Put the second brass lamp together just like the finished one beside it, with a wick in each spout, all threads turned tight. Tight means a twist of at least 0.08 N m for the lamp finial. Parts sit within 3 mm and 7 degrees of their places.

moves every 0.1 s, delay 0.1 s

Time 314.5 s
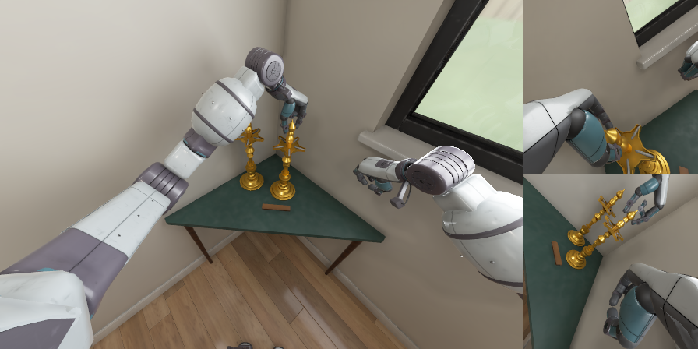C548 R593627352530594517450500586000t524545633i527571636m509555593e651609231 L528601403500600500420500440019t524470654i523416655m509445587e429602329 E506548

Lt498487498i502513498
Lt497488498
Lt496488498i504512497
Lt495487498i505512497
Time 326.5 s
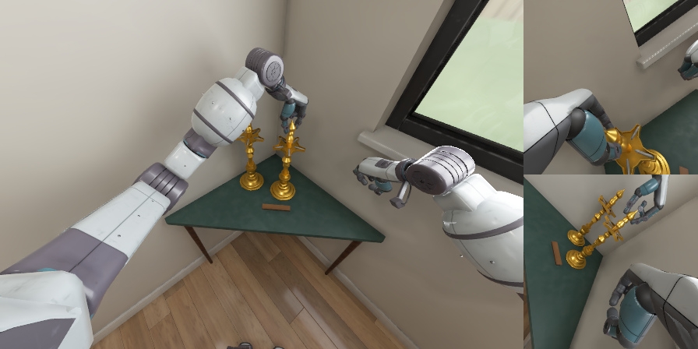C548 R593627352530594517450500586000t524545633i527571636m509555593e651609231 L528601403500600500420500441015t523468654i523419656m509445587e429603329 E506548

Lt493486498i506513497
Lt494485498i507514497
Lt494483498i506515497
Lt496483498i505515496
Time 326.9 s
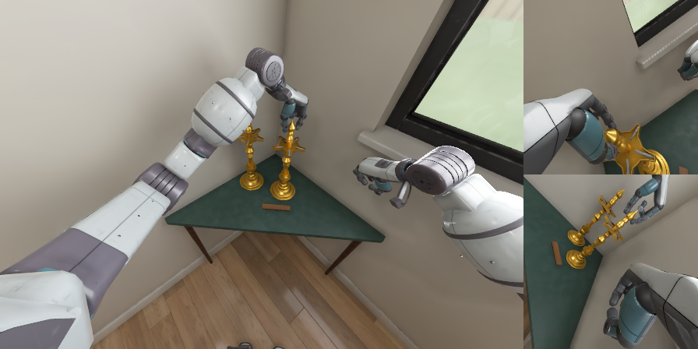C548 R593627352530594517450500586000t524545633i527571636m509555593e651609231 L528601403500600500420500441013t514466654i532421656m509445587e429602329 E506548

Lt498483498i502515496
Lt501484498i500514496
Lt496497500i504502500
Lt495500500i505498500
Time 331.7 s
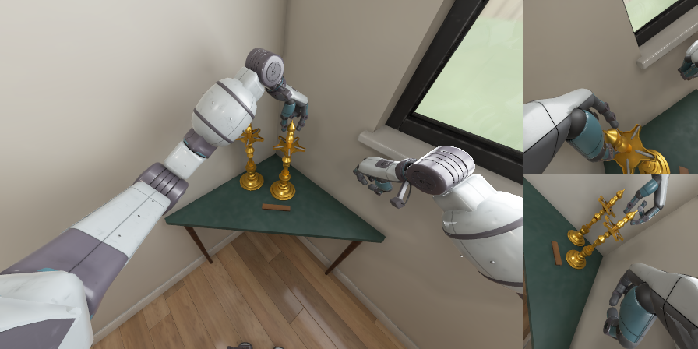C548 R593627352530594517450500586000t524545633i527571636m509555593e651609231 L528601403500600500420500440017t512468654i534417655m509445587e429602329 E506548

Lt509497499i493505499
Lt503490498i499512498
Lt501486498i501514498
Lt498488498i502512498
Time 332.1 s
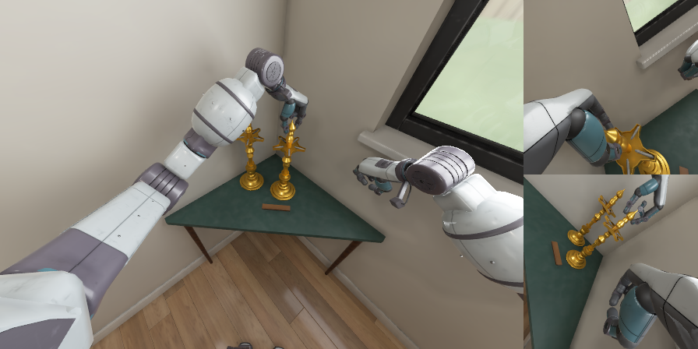C548 R593627352530594517450500586000t524545633i527571636m509555593e651609231 L528601403500600500420500440016t524468653i523419655m509445587e429603328 E506548

Lt497488498
Lt495488498i504512497
Lt494487498i506512497
Lt494485498i508513497
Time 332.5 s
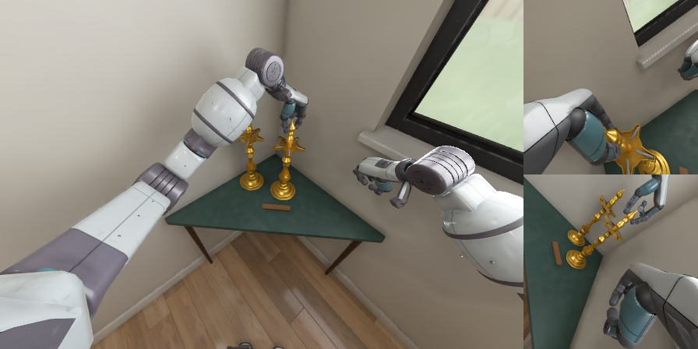C548 R593627352530594517450500586000t524545633i527571636m509555593e651609231 L528601403500600500420500440015t520468654i525420656m509445587e429603329 E506548

Lt494484498i507514497
Lt495483498i505515497
Lt498482498i503515496
Lt500483498i500515496
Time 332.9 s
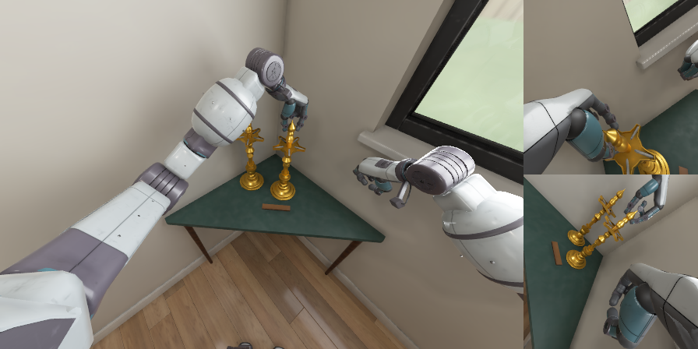C548 R593627352530594517450500586000t524545633i527571636m509555593e651609231 L528601403500600500420500441008t508463654i537424656m509445587e429603329 E506548

Lt496496500i504502500
Lt495500500i505499500
Lt496502500i503497500
Lt503506500i498493500
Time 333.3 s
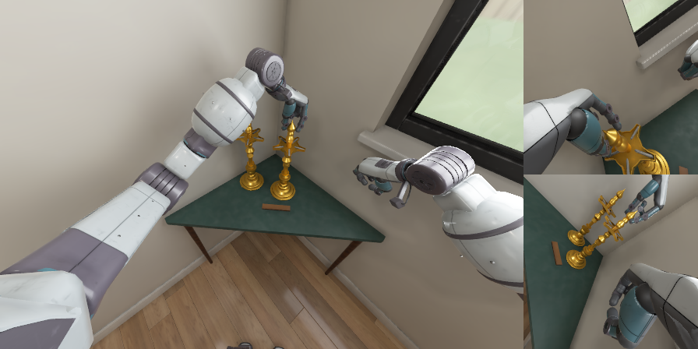C548 R593627352530594517450500586000t524545633i527571636m509555593e651609231 L528601403500600500420500440004t502461654i544427655m509445587e429602329 E506548

Lt512510500i488490500
Lt520510500i482490500
Lt519507499i483494500
Lt512500499i490501500
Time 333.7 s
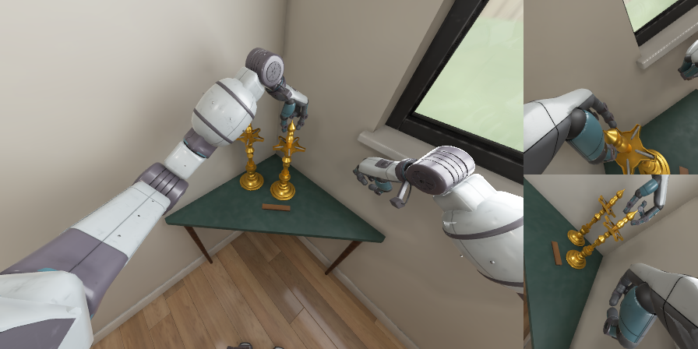C548 R593627352530594517450500586000t524545633i527571636m509555593e651609231 L528601403500600500420500440017t513469654i533417655m509445587e429602329 E506548

L500501500t505492499i497509499
Lt502487498i501514498
Lt498487498i502513497
Lt497488498
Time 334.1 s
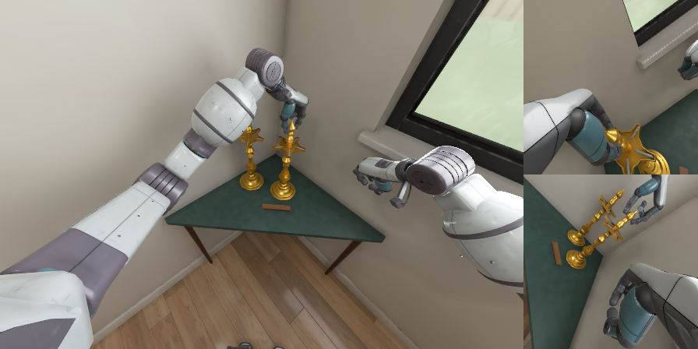C548 R593627352530594517450500586000t524545633i527571636m509555593e651609231 L528601403500600500420500441016t524468654i523419655m509445587e429603328 E506548

Lt496488498i503512497
Lt495487498i505512497
Lt494486498i507513497
Lt494484498i507514497
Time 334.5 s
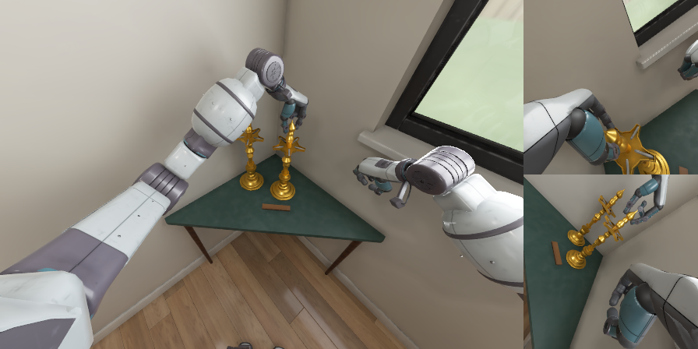C548 R593627352530594517450500586000t524545633i527571636m509555593e650609231 L528601403500600500420500440015t518467654i527420656m509445587e429603329 E506548

Lt495483498i506515497
Lt497483498i504516496
Lt499483498i501515496
Lt495495500i503503500
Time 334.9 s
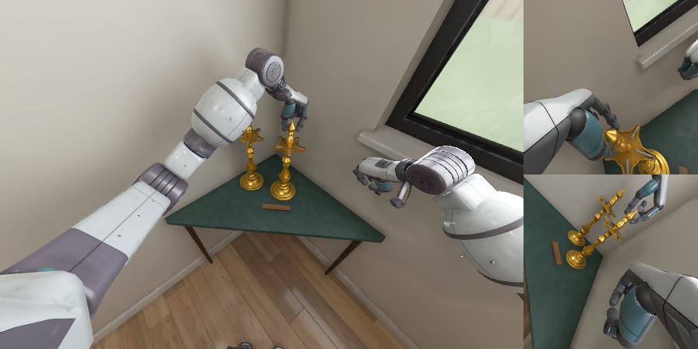C548 R593627352530594517450500586000t524545633i527571636m509555593e651609231 L528601403500600500420500440006t507462654i539426655m509445587e429603329 E506548

Lt495499500i503499500
Lt495501500i504498500
Lt500504500i501495500
Lt509509500i493491500
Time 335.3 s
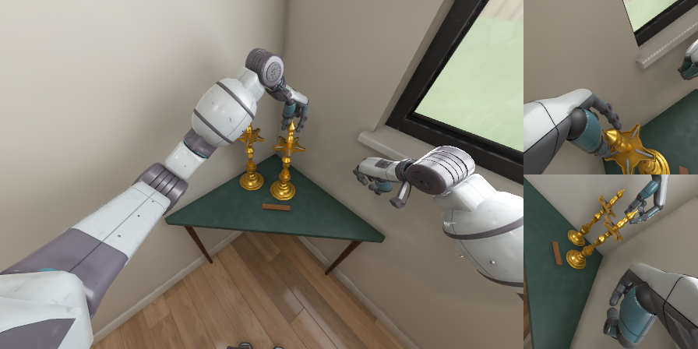C548 R593627352530594517450500586000t524545633i527571636m509555593e650609231 L528601403500600500420500440005t500461654i544426655m509445587e429603328 E506548

Lt518511500i484490500
Lt521509500i481492500
Lt515503499i487498500
Lt507495499i494506499
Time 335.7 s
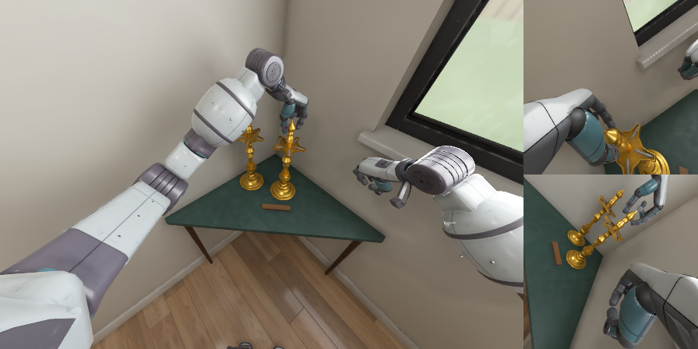C548 R593627352530594517450500586000t524545633i527571636m509555593e651609231 L528601403500600500420500440021t520471654i526415655m509445587e429603328 E506548

Lt503488498i500512498
Lt501486498i501514498
Lt498488498i502512498
Lt496488498i503512497
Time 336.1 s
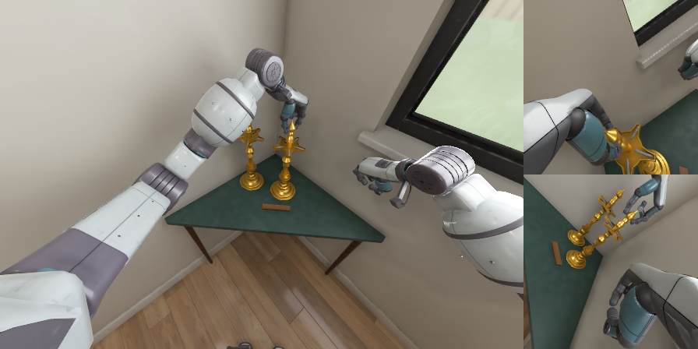C548 R593627352530594517450500586000t524545633i527571636m509555593e651609231 L528601403500600500420500441015t524468654i523419655m509445587e429603328 E506548

Lt495488498i505512497
Lt494486498i506513497
Lt494485498i507513497
Lt494483498i506515497
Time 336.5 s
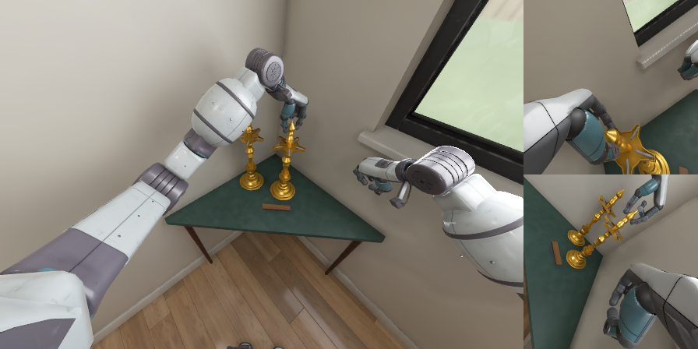C548 R593627352530594517450500586000t524545633i527571636m509555593e651609231 L528601403500600500420500440014t517467654i529420656m509445587e429603329 E506548

Lt496483498i505515497
Lt498483498i502515496
Lt501484498i500514496
Lt495497500i504501500
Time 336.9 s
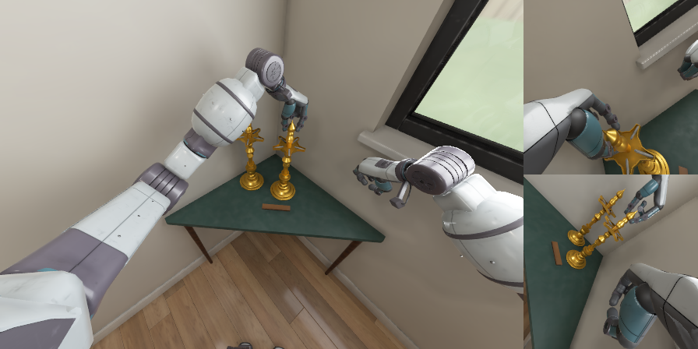C548 R593627352530594517450500586000t524545633i527571636m509555593e651609231 L528601402500600500420500441005t506462654i540426655m509445587e429603329 E506548

Lt495500500i505498500
Lt497502500i503496500
Lt504507500i496492500
Lt514510500i487490500
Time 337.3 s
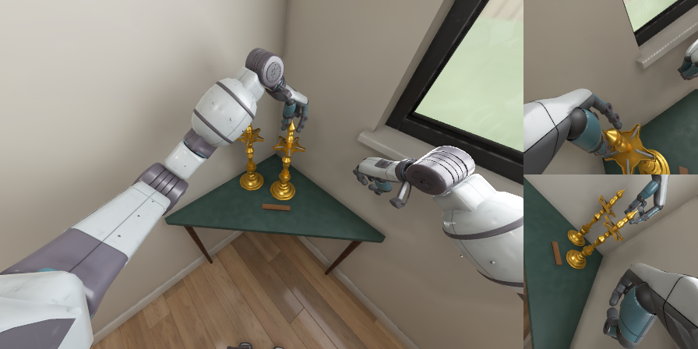C548 R593627352530594517450500586000t524545633i527571636m509555593e650609231 L528601403500600500420500440006t501461654i544425655m509445587e429603328 E506548

Lt520510500i480491500
Lt518506499i484496500
Lt510498499i491503500
Lt504491498i498510498
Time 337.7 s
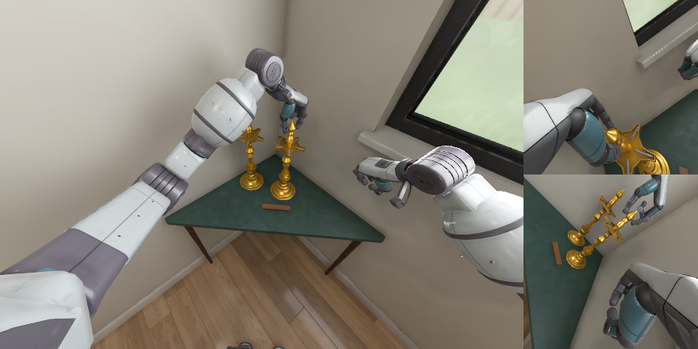C548 R593627352530594517450500586000t524545633i527571636m509555593e651609231 L528601403500600500420500440021t522471654i524415655m509445587e429603328 E506548

Lt501487498i501514498
Lt498488498
Lt497488498i502512497
Lt496488498i504512497
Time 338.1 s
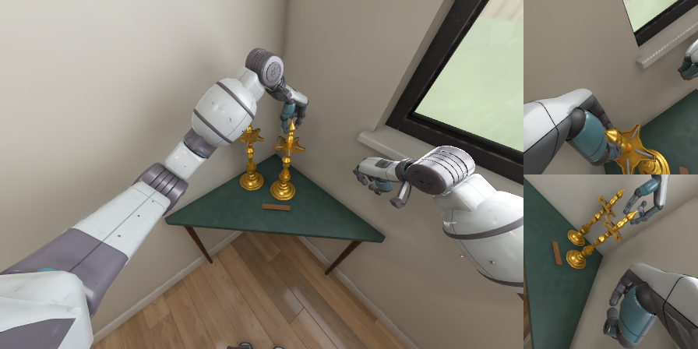C548 R593627352530594517450500586000t524545633i527571636m509555593e651609231 L528601403500600500420500441016t523468654i523419656m509445587e429603328 E506548

Lt494487498i506513497
Lt494485498i508513497
Lt494484498i507514497
Lt495483498i505515496
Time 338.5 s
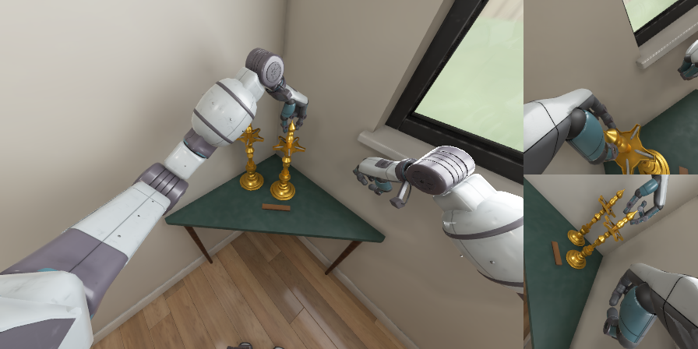C548 R593627352530594517450500586000t524545633i527571636m509555593e651609231 L528601403500600500420500440013t515466654i531421656m509445587e429603329 E506548

Lt497483498i503515496
Lt500483498i501515496
Lt496496500i504503500
Lt495500500i504499500
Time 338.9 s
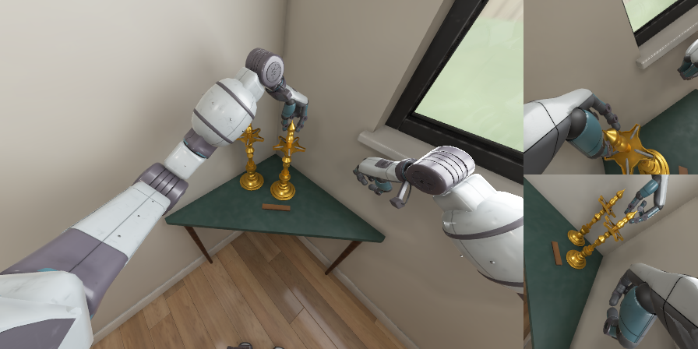C548 R593627352530594517450500586000t524545633i527571636m509555593e651609231 L528601402500600500420500440004t505460654i540427655m509445587e429603329 E506548

Li504497500
Lt501505500i499494500
Lt510509500i491491500
Lt518511500i482490500
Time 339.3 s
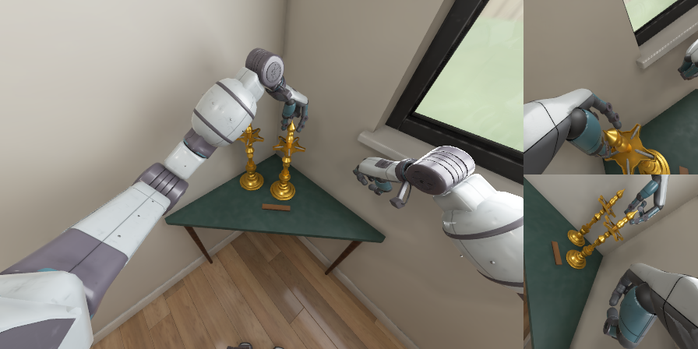C548 R593627352530594517450500586000t524545633i527571636m509555593e650609231 L528601403500600500420500440008t502462654i543423655m509445587e429603328 E506548

Lt520508500i482493500
Lt514502499i488500500
Lt507493499i496507499
Lt502487498i501513498
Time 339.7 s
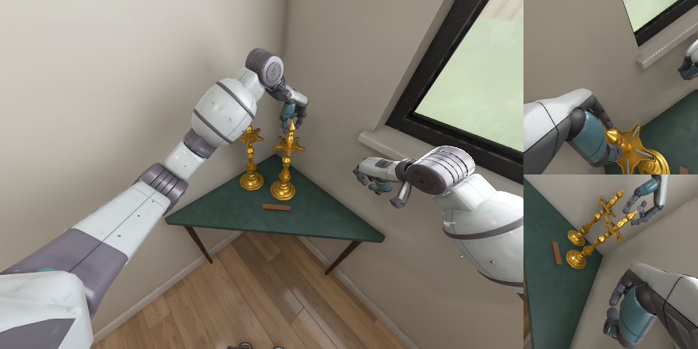C548 R593627352530594517450500586000t524545633i527571636m509555593e651609231 L528601403500600500420500440020t524470654i523416655m509445587e429603328 E506548

Lt498487498i502513498
Lt497488498
Lt496488498i503512497
Lt495488498i505512497
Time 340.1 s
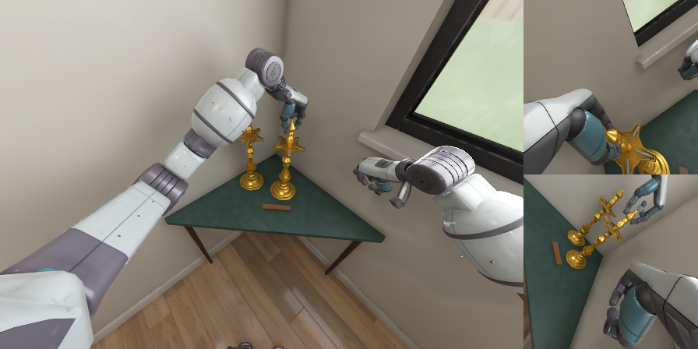C548 R593627352530594517450500586000t524545633i527571636m509555593e651609231 L528601403500600500420500440015t522468654i524419656m509445587e429603328 E506548

Lt494486497i506513496
Lt494485498i507514497
Lt494483498i506515497
Lt496482498i505515497
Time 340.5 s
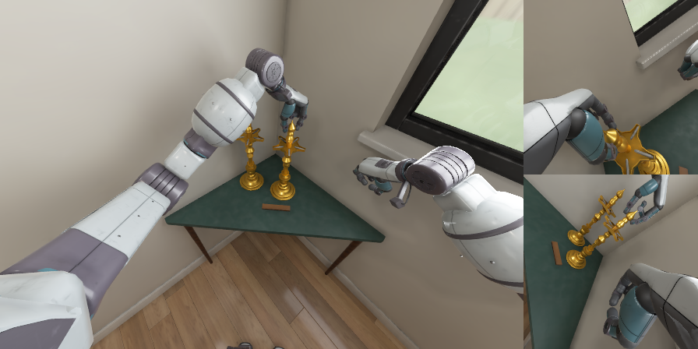C548 R593627352530594517450500586000t524545633i527571636m509555593e651609231 L528601402500600500420500440012t513466654i533422655m509445587e429603329 E506548

Lt498482498i501515496
Lt495495500i504504500
Lt495498500i504500500
Lt495500500i505498500
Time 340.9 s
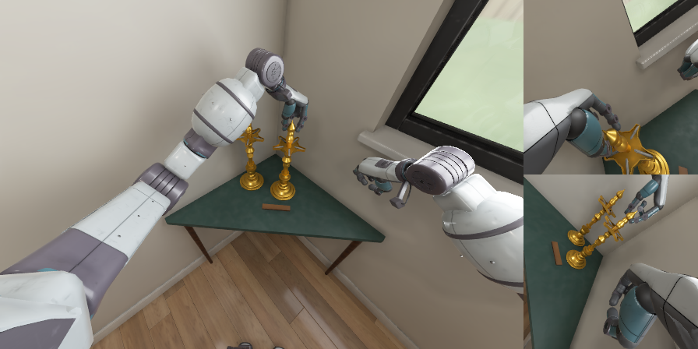C548 R593627352530594517450500586000t524545633i527571636m509555593e651609231 L528601402500600500420500441004t505461654i540427655m509445587e429603329 E506548

L500502501t499503500i502496500
Lt507508500i494492500
Lt516510500i485490500
Lt521509500i480491500
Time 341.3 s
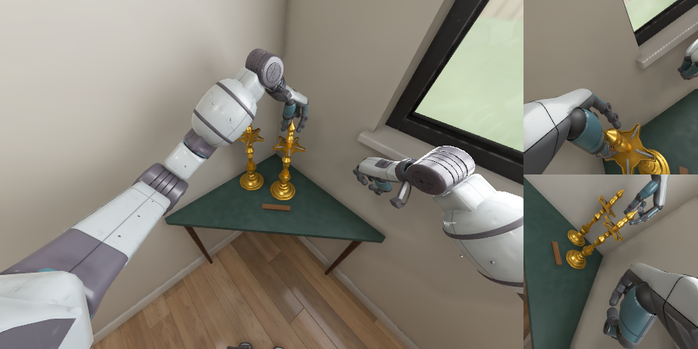C548 R593627352530594517450500586000t524545633i527571636m509555593e651609231 L528601403500600500420500440011t505465654i540421655m509445587e429603328 E506548

Lt516505499i485496500
Lt509497499i493504499
Lt503489498i499511498
Lt501486498i501514498
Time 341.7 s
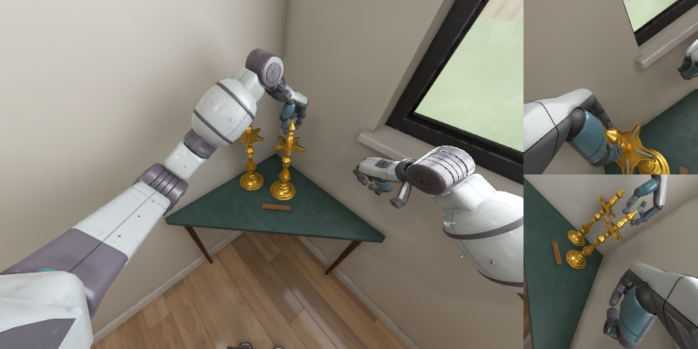C548 R593627352530594517450500586000t524545633i527571636m509555593e651609231 L528601403500600500420500440018t524469654i523417655m509445587e429603328 E506548

Lt498488498i502512498
Lt497488497i503512497
Lt495488498i504512497
Lt494487498i506513497
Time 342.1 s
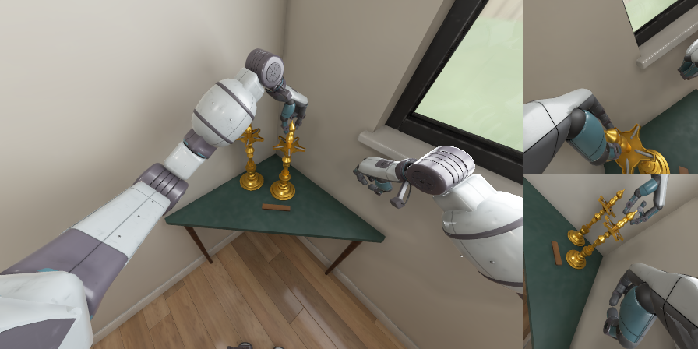C548 R593627352530594517450500586000t524545633i527571636m509555593e651609231 L528601403500600500420500441015t522468654i524419655m509445587e429603328 E506548

Lt494485498i507514497
Lt494484498i507515497
Lt496483498i505515496
Lt498483498i503515496
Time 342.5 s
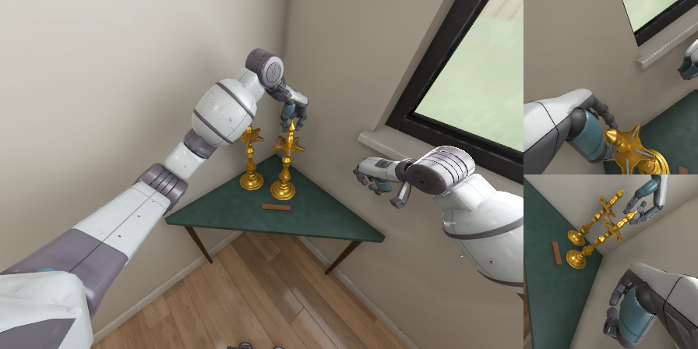C548 R593627352530594517450500586000t524545633i527571636m509555593e651609231 L528601403500600500420500440011t511465654i535423656m509445587e429603328 E506548

Lt500483498i500514496
Lt496496500i504502500
Lt495500500i505499500
Lt496502500i503497500
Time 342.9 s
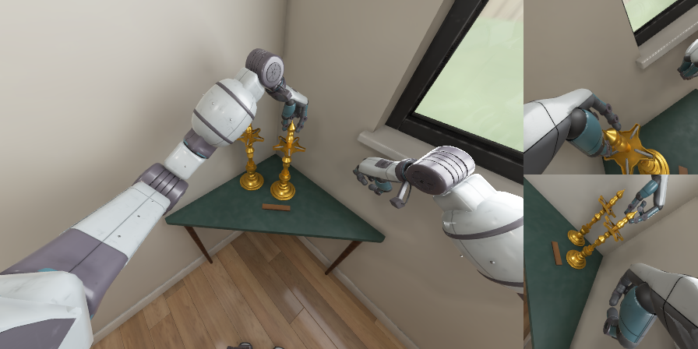C548 R593627352530594517450500586000t524545633i527571636m509555593e651609231 L528601402500600500420500440004t503460654i542427655m509445587e429603329 E506548

Lt502506500i497493500
Lt512510500i488490500
Lt520510500i482490500
Lt519507499i483494500
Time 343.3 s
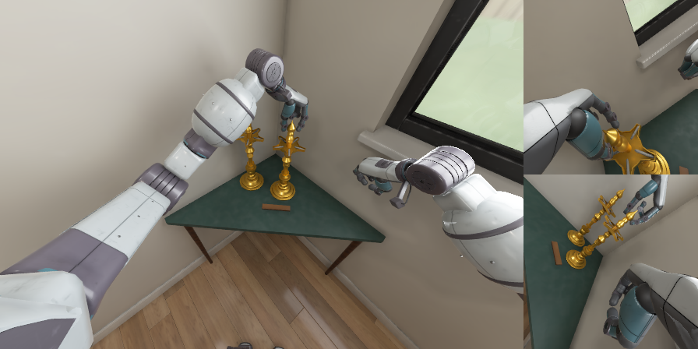C548 R593627352530594517450500586000t524545633i527571636m509555593e650609231 L528601403500600500420500440015t509467654i536419655m509445587e429603328 E506548

Lt512500499i490501500
Lt505492499i497509499
Lt502487498i501514498
Lt499488498i502513498
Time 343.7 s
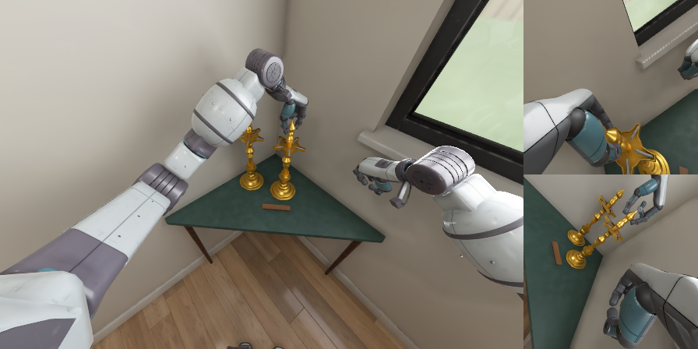C548 R593627352530594517450500586000t524545633i527571636m509555593e651609231 L528601403500600500420500440016t524469653i523418655m509445587e429603328 E506548

Lt498488498
Lt497488498
Lt496488498i503512497
Lt496487498i505512497
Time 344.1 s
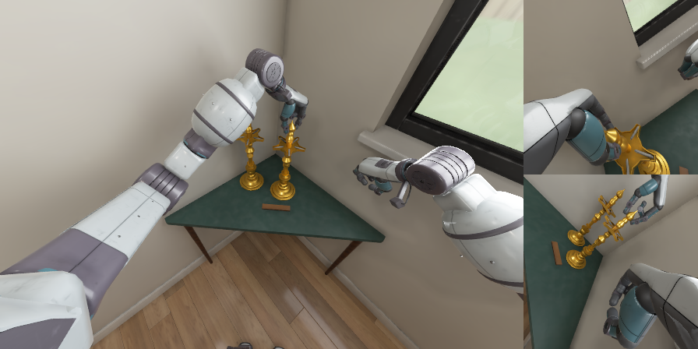C548 R593627352530594517450500586000t524545633i527571636m509555593e650609231 L528601403500600500420500440015t522468654i524419656m509445587e429603328 E506548

Lt495486497i506513496
Lt495486497i505513496
Lt497485497i504513496
Lt498485498i502513497
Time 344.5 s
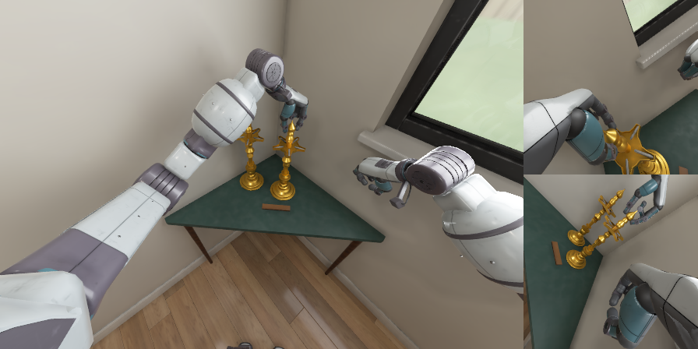C548 R593627352530594517450500586000t524545633i527571636m509555593e650609231 L528601402500600500420500440013t514467653i532421655m509445587e429603328 E506548

Lt496498500i503501500
Lt496501500i503498500
Lt496503500i503497500
Lt500503500i500496500
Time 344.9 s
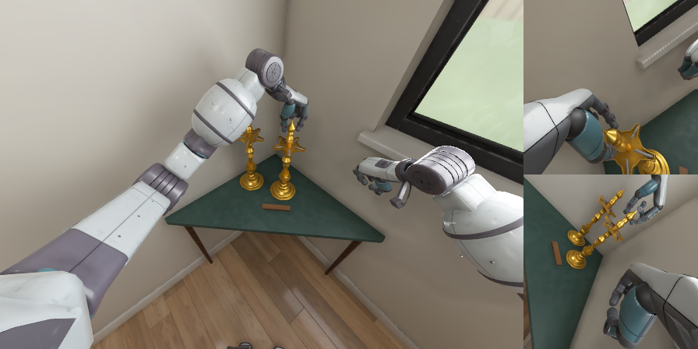C548 R593627352530594517450500586000t524545633i527571636m509555593e651609231 L528601403500600500420500440013t510466654i536421655m509445587e429603328 E506548

Lt506505500i494495500
Lt512505500i488495500
Lt514503500i487497500
Lt510500500i492501500
